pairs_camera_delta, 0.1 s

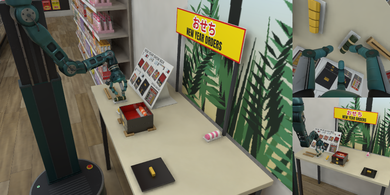R -162 -36 1548, 18 82 55, -43 -44 79, 50, tips 0 -33 152, 29 17 152, -29 17 152. Base. Camera 810, -2 -87 -49

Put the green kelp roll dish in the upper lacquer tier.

position x=-11 y=+6 z=+28 rotation rx=-3.6 ry=-2.9 rz=+8.3 thumb thumb_x=+0 thumb_y=+0 thumb_z=+0 index index_x=+0 index_y=+0 index_z=+0 middle middle_x=+0 middle_y=+0 middle_z=+0 | base forward=+0 left=+0 turn_left=+0.0
